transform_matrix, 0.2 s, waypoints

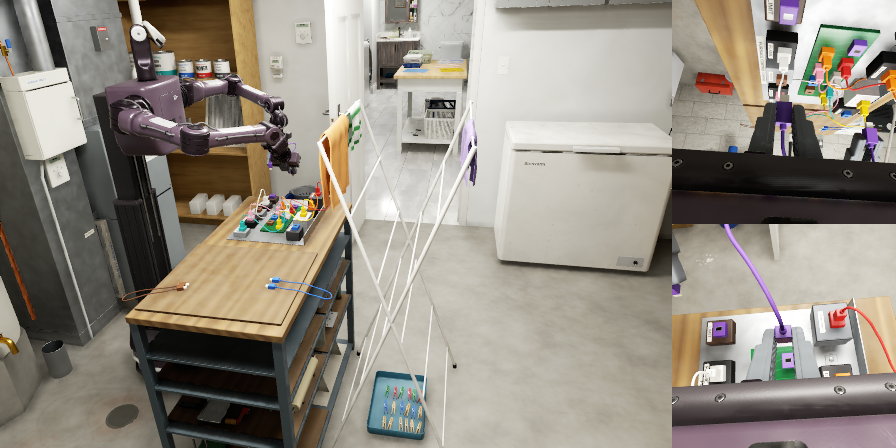R 575 100 187, 6 68 -73, 100 -8 0, 15. L 455 200 186, -5 -68 -73, 100 -8 0, 15. Base. Camera 1086 -1771 848, -16 89 -43, 99 16 -4
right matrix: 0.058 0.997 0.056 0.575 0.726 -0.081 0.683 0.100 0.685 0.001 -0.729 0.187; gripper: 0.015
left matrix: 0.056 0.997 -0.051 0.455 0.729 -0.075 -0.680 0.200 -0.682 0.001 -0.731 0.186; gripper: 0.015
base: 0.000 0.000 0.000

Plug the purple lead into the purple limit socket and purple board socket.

right matrix: 0.058 0.997 0.056 0.575 0.727 -0.081 0.682 0.099 0.685 0.001 -0.729 0.178; gripper: 0.000
left matrix: 0.055 0.997 -0.051 0.455 0.728 -0.075 -0.682 0.199 -0.683 0.001 -0.730 0.179; gripper: 0.000
